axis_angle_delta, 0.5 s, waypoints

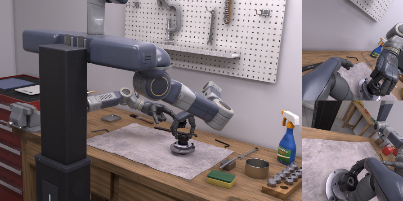R 486 -100 81, 0 0 -100, -64 77 0, 44, tips 13 17 124, 24 76 125, 6 76 125, -10 40 66, -21 39 59. L 525 22 117, -27 -84 -47, -95 30 0, 93, tips 15 7 124, 24 -101 125, 7 -101 125, -10 -40 66, -22 -39 59. Base. Camera -932 -957 677, 78 57 -26, 60 -80 4

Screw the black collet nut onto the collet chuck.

right position: -0.1 -0.3 -0.1; rotation: 0.00 -0.01 -1.00 64.8; gripper: 2.6; thumb: 0.7 3.4 -1.0; index: -0.2 -1.8 -0.3; middle: 0.0 -1.7 -0.5; ring: 0.0 0.0 -0.6; little: 0.1 0.0 -0.5
left position: -0.1 -0.2 0.0; rotation: 0.99 -0.12 -0.03 0.2; thumb: 0.0 0.0 0.0; middle: 0.0 0.0 0.0; ring: 0.0 0.0 0.0; little: 0.0 0.0 0.0
base: 0.0 0.0 0.0
